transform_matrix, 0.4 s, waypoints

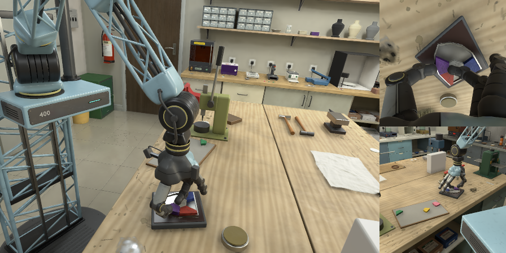R 704 -28 37, 0 0 -100, 3 100 0, 22, tips 0 -25 158, 30 111 167, 0 21 160, -30 111 168. Camera 1003 -482 509, -47 79 -39, 84 53 7
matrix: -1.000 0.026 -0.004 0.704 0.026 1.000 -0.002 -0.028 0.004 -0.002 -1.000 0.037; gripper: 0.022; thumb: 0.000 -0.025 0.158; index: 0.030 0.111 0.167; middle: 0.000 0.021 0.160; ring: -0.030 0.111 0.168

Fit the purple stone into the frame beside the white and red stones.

gripper: 0.026; thumb: 0.000 -0.027 0.158; middle: 0.000 0.023 0.160; ring: -0.030 0.110 0.168
